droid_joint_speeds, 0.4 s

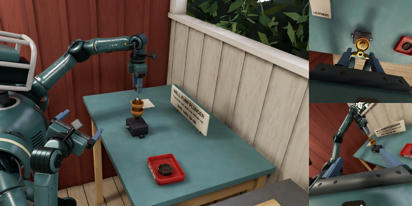R joints 32 46 27 142 -68 73 27, 297 -172 273, 41 91 -7, 83 -40 -38, 110. L joints 129 23 -111 61 -57 104 44, 527 183 226, -1 0 -100, 16 -99 -1, 52. Torso joints 248. Base. Camera 338 -958 748, 21 86 -46, 98 -21 5

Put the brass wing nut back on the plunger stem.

[-0.01, 0.00, 0.01, 0.00, 0.00, 0.00, 0.00, 0.00, -0.02, -0.03, 0.00, 0.01, 0.00, -0.04, 0.08, 0.61, 0.000, 0.000, 0.000, 0.000]
